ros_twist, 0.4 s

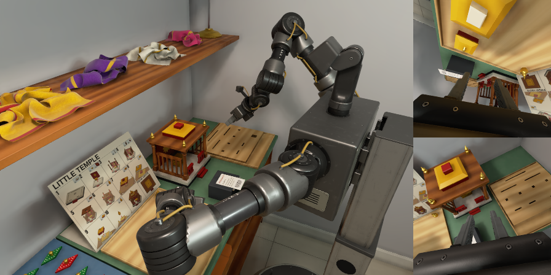R 487 -94 310, 64 -4 -77, -6 -100 0, 34. L 420 269 134, 32 -65 -69, 90 44 0, 52. Base. Camera -89 866 884, 51 -69 -51, -80 -60 0

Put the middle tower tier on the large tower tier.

right_twist: {linear: {x: 0.000, y: 0.000, z: 0.000}, angular: {x: 0.00, y: 0.00, z: 0.00}}
right_gripper: {position: 0.034}
left_twist: {linear: {x: -0.123, y: 0.144, z: -0.101}, angular: {x: -0.06, y: -0.02, z: -0.52}}
left_gripper: {position: 0.052}
cmd_vel: {linear: {x: 0.000, y: 0.000}, angular: {z: 0.000}}
